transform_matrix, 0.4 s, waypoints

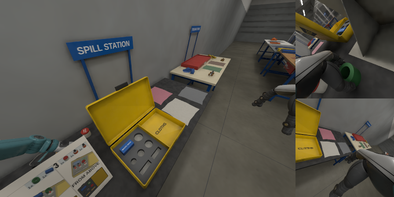R 400 -334 469, 0 0 -100, 100 0 0, 96, tips 15 -12 123, 21 106 124, 4 106 125. L 320 513 40, 0 0 -100, -62 79 0, 56, tips 16 -11 124, 21 -82 125, 4 -81 125. Base. Camera 115 15 701, 79 14 -60, 17 -99 0
right matrix: 0.000 1.000 0.001 0.400 1.000 0.000 -0.001 -0.334 -0.001 0.001 -1.000 0.469; gripper: 0.096; thumb: 0.015 -0.012 0.123; index: 0.021 0.106 0.124; middle: 0.004 0.106 0.125
left matrix: -0.788 -0.616 0.004 0.320 -0.616 0.788 -0.001 0.513 -0.002 -0.003 -1.000 0.040; gripper: 0.056; thumb: 0.016 -0.011 0.124; index: 0.021 -0.082 0.125; middle: 0.004 -0.081 0.125
base: 0.000 0.000 0.000

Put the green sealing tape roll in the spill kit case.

right matrix: 0.000 1.000 0.001 0.400 1.000 0.000 0.000 -0.334 0.000 0.001 -1.000 0.468
left matrix: -0.788 -0.616 0.004 0.319 -0.616 0.788 -0.001 0.512 -0.002 -0.003 -1.000 0.085; gripper: 0.041; thumb: 0.016 -0.027 0.122; index: 0.021 -0.072 0.124; middle: 0.004 -0.075 0.124
